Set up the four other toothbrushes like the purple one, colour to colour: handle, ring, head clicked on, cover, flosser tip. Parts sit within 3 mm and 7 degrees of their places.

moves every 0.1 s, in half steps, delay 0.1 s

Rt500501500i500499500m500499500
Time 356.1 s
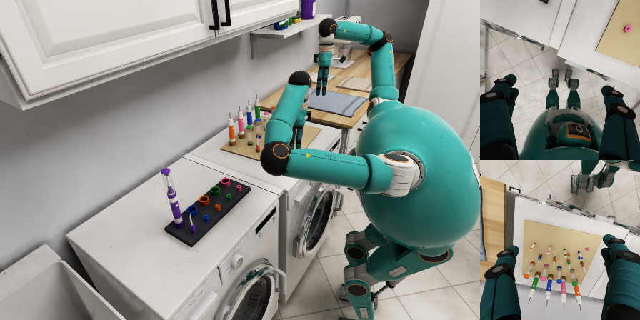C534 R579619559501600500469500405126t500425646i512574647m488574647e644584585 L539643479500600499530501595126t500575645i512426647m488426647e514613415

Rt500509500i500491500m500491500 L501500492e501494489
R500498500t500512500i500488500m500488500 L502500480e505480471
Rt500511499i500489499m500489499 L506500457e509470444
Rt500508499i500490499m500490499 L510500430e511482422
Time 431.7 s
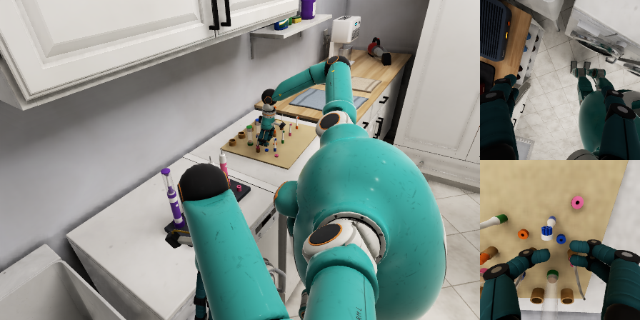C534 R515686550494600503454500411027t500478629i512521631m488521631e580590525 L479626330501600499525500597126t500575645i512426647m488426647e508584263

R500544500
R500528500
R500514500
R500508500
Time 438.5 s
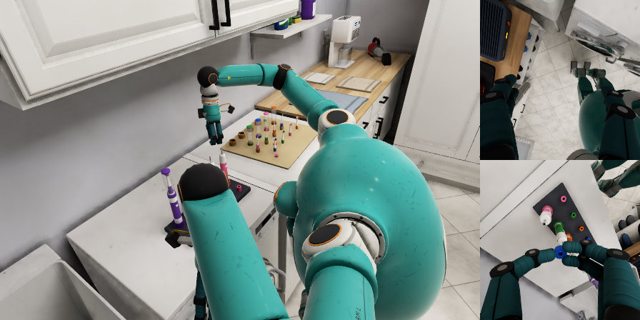C534 R461634475498599489539491408008t500485630i512511630m488510631e529592520 L479626330501600499525501597126t500575645i512426647m488426647e508584263

R435490414500496500500
R434498412
R436506418
R447518432498500501500
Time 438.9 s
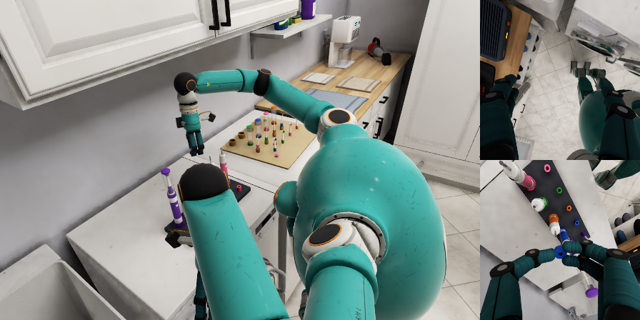C534 R445633453499599490541491409008t500485630i512511630m488510631e506592503 L479626329501600499525501597126t500575645i512426647m488426647e508584263

R461528449
R476536470
R490538488
R497528497
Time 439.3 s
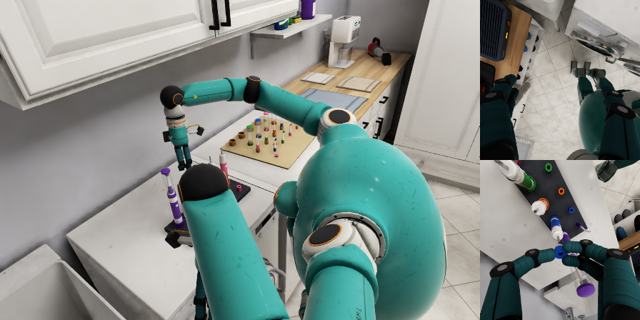C534 R440640445498599489541491409008t500485630i512511630m488510631e500595497 L479626330501600499525501597126t500575645i512426647m488426647e508584263

R500514500
R500506500
R500506500
hold
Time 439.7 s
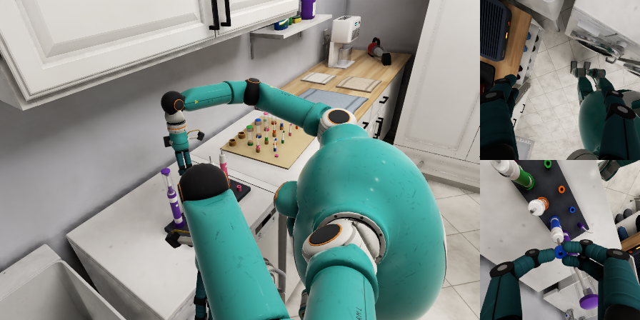C534 R440643445498599489541491409008t500485630i512511630m488510631e500596498 L479626330501600499525500597126t500575645i512426647m488426647e509584263

hold
hold
R499506498504500502500
R499512498507500502500
R499516498506500501500
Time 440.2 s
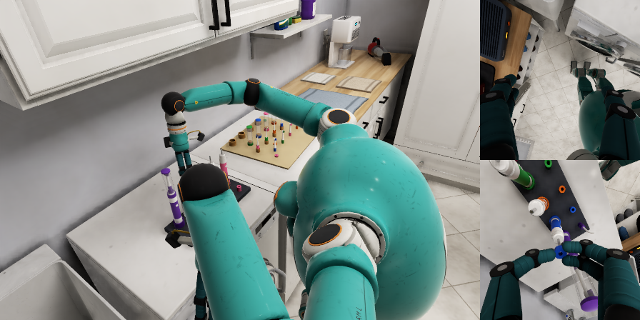C534 R439644445497600491542493409008t500485630i512511630m488510631e500597497 L479626330501600499525500597126t500575645i512426647m488426647e509584263

R499516498
R502516499502500499500
R500518500
R500524500
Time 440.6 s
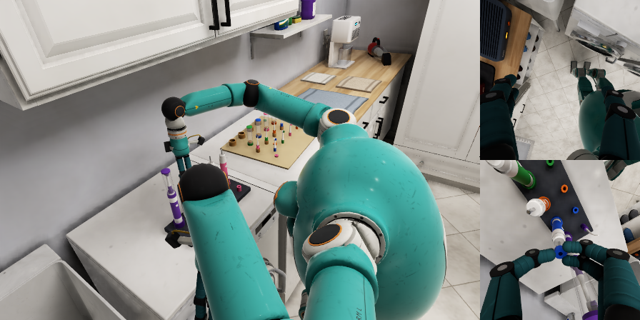C534 R439647445497600493541495409008t500485630i512511630m488510631e499598497 L479626330501600499525500597126t500575645i512426647m488426647e508584263

R500528500
R500524500
R500516500
R500508500
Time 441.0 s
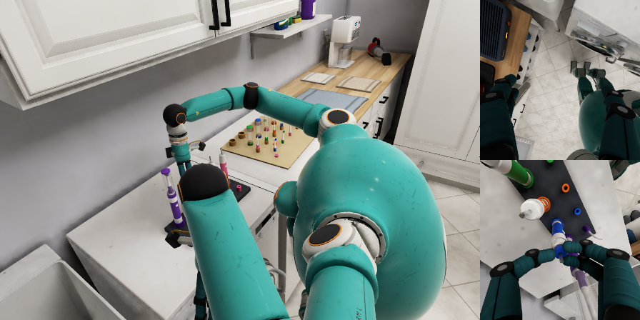C534 R439652445498600493542495409008t500485630i512511630m488510631e499600498 L479626330501600499525500597126t500575645i512426647m488426647e508584263

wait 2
R500502500t500501499i500498499m500499499
Rt500500501i500499500m500499500
Rt500498500i500502500m500502500
R500500500t500497500i500503500m500503500
Rt500496500i500505500m500504500
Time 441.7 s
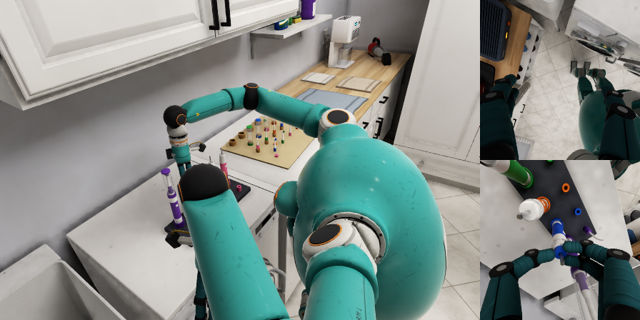C534 R439653445498600493542495409012t500484629i512513630m488511631e499601498 L479626330501600499525500597126t500575645i512426647m488426647e508584263

R500498500t500492501i500508501m500511500
R500490500t500495500
R500476500m500507500
R500458500
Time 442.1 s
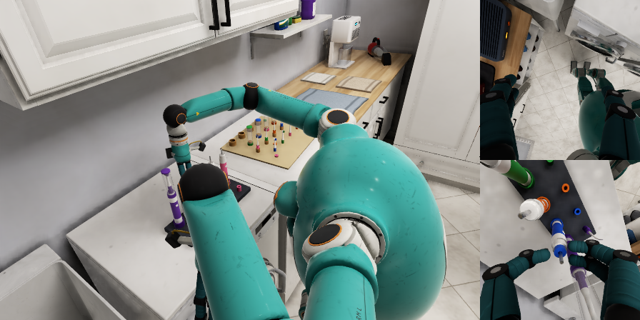C534 R439650445497600493542495409026t500478630i512520631m488521631e499599498 L479626330501600499525500597126t500575645i512426647m488426647e509584263

R503446503i500501500
R509448511i500501500
R519458523m500500499
R534466545
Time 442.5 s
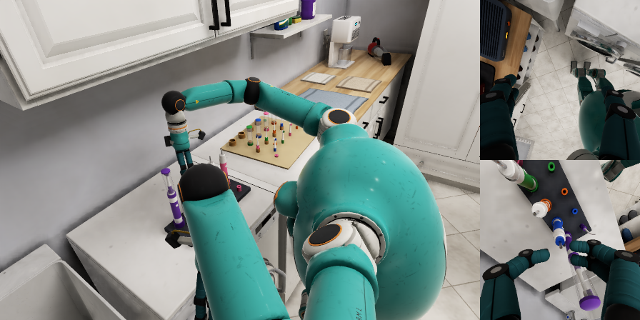C534 R441640448497600493541495409027t500477629i512521631m488522631e501594499 L479626329501600499525500597126t500575645i512426647m488426647e509584263

R547474565
R557486577500500500500
R563494581501498502500
R563500581
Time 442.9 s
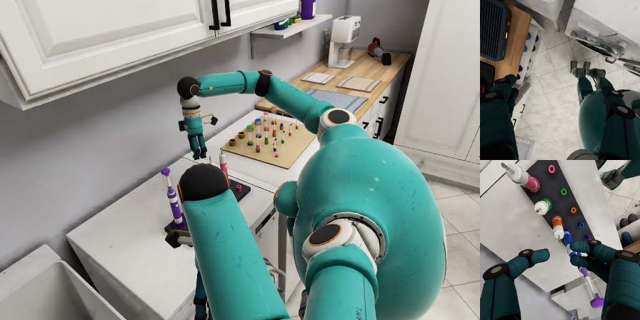C534 R453636464496600493542495409027t500477629i512521631m488522630e516593512 L479626330501600499525500597126t500575645i512426647m488426647e509584263

R561506582500498500500e583494551
R564510585500498500500
R564510585501498502500
R561512582503496503500
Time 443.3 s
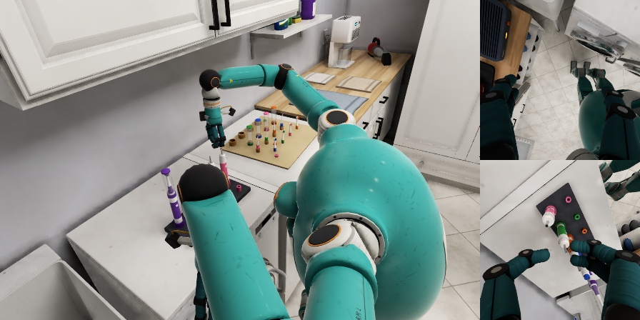C534 R467638483495600493543496410027t500477629i512521631m488522630e536592523 L479626330501600499525500597126t500575645i512426647m488426647e509584263

R561516582501496502500
R561518582501494502500
R561520582503494503500
R562520583503494503500
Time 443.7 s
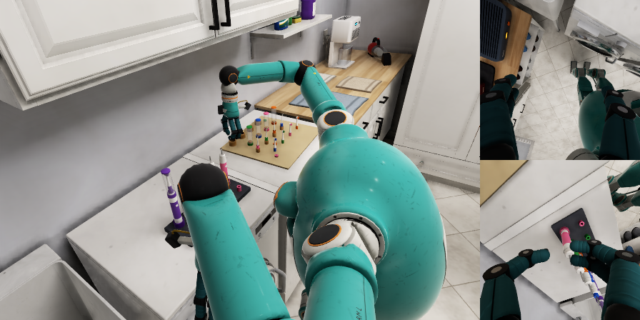C534 R479641499494600493547497412027t500477629i512521631m488522630e551592526 L479626330501600499525500597126t500575645i512426647m488426647e509584263

R562518583503494503500
R561516585503494503500
R561514585503494503500
R561514585
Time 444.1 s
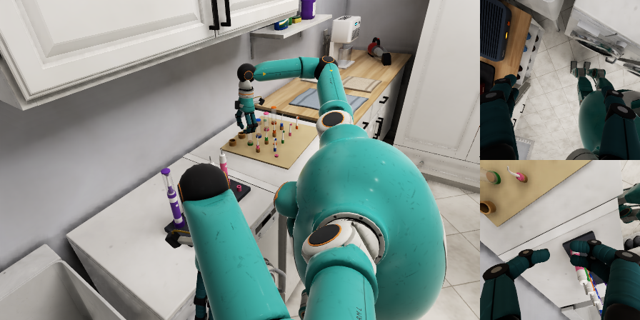C534 R492645517491599494551499414027t500477629i512521631m488522630e571590526 L479626330501600499525500597126t500575645i512426647m488426647e509584263

R561516585501496502500
R561518585501496502500
R560518583501498502500
R560522583
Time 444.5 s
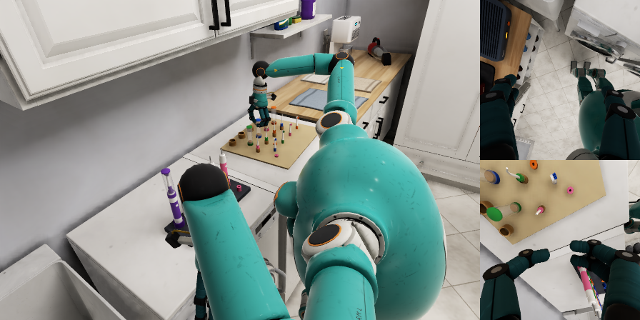C534 R506649536490599493553499415027t500477629i512521631m488522630e584586522 L479626330501600499525500597126t500575645i512426647m488426647e509584263

R560526583e525500493
R558532582
R553536578503500500500
R547546565
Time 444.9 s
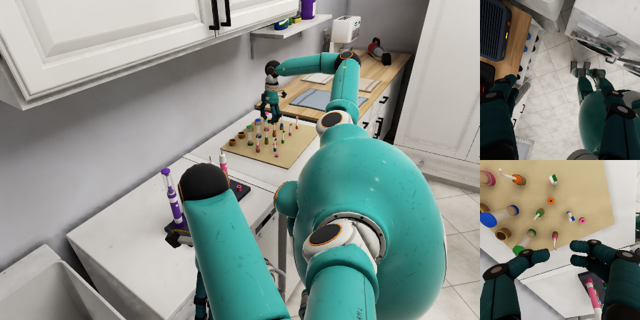C534 R520657556490599493553499415027t500477629i512521631m488522630e589585520 L479626330501600499525500597126t500575645i512426647m488426647e509584263

R536548551
R521548532
R509542514
R504528505
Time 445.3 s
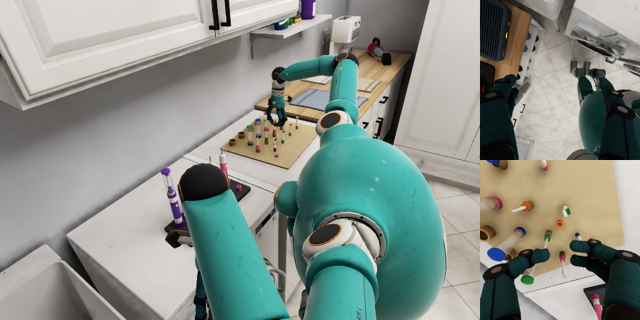C534 R525667563490599493553500415027t500477629i512521631m488522630e587587522 L479626330501600499525500597126t500575645i512426647m488426647e509584263

R500512500
hold
hold
R500500500
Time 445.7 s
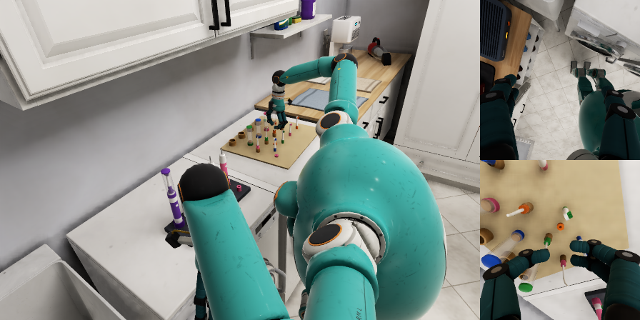C534 R525669563490599493553500415027t500477629i512521631m488522630e587587522 L479626330501600499525500597126t500575645i512426647m488426647e509584263

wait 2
R501510502
R503524500
R501544502
R500558500
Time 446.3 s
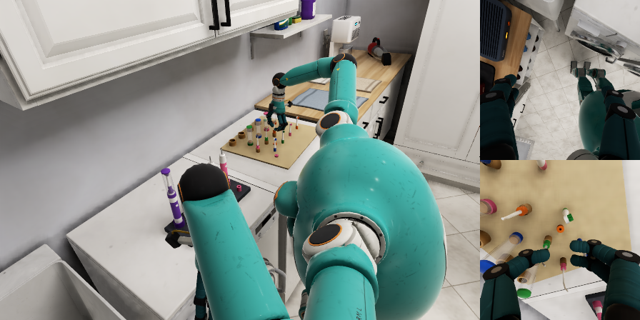C534 R525674563490599493553500415027t500477629i512521631m488522630e586588522 L479626330501600499525500597126t500575645i512426647m488426647e508584263

R500566500
R498566501
R501560502
R501548502
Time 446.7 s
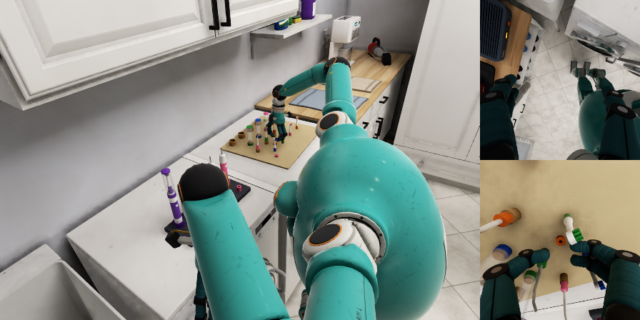C534 R525687563490599493553499415027t500477629i512521631m488522630e582590524 L479626330501600499525500597126t500575645i512426647m488426647e509584263

R500532500502500499500
R500518500
R500508500
R500506500
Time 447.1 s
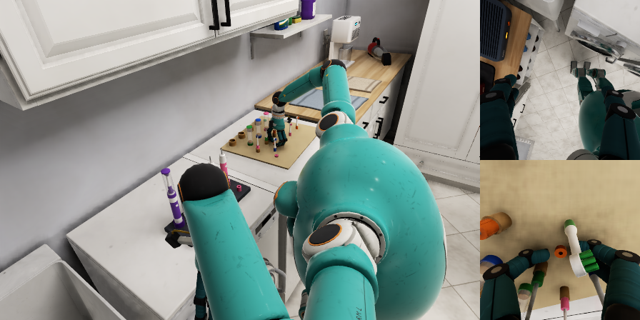C534 R525693563490599493553500415027t500477629i512521631m488522630e579593526 L479626330501600499525500597126t500575645i512426647m488426647e509584263

hold
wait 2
Rt500505500i500496500m500495500
hold
Ri500496501
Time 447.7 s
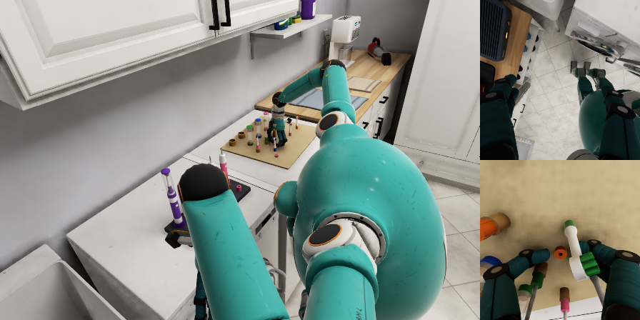C534 R525694563490599493553500415025t500478629i512520630m488521630e578593526 L479626329501600499525500597126t500575645i512426647m488426647e508584263

Rt500503500i500496501m500495500
Ri500496501m500495500
Rt500503500i500496501
Rt500503500i500495500m500495500
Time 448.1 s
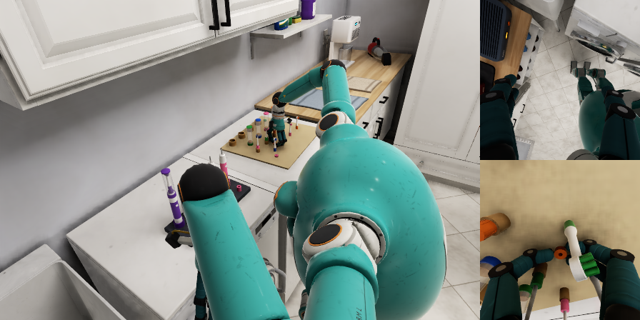C534 R526694563490599493553500415015t500483630i512515630m488515630e578593526 L479626329501600499525500597126t500575645i512426647m488426647e508584263

Rt500504500i500495500m500495500
Rt500499500i500495500m500501500
Ri500495501m500501500
Rt500502498i500500499m500498499
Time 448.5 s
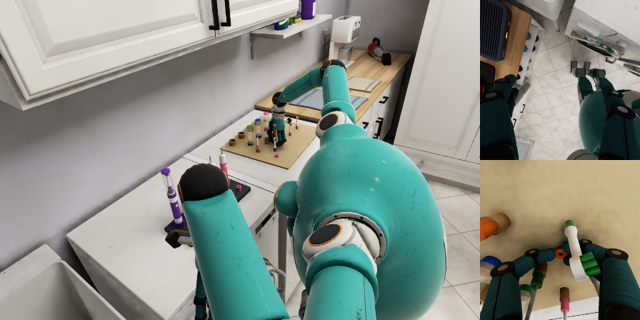C534 R525694563490599493553500415010t500484630i512510631m488513631e578593526 L479626329501600499525500597126t500575645i512426647m488426647e508584263

Rt500504498i500500499m500496499
R500498500t500505498
R500490500t500503499m500497499
R500476500
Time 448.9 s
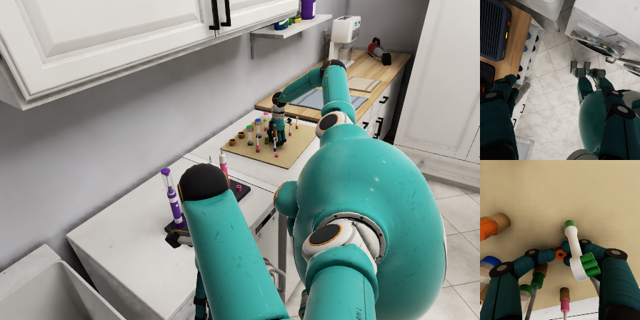C534 R525694563490599493553500415008t500486629i512510630m488512631e579593526 L479626330501600499525500597126t500575645i512426647m488426647e508584263

R500462500
R500450500
R499442498
R499436498i500498499
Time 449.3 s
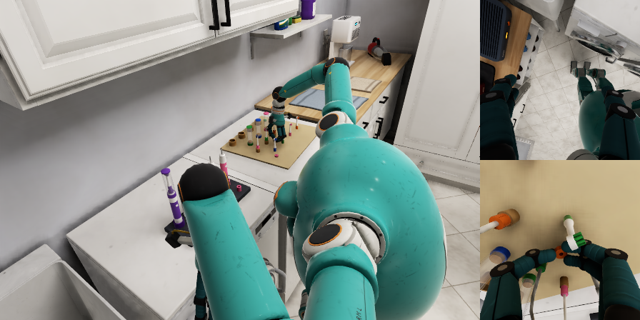C534 R526686564490599494553500415008t500486629i512510630m488512631e582590524 L479626330501600499525500597126t500575645i512426647m488426647e509584263

R500434500
R500444500m500496498
R500464500498500501500e515500496
R500480500
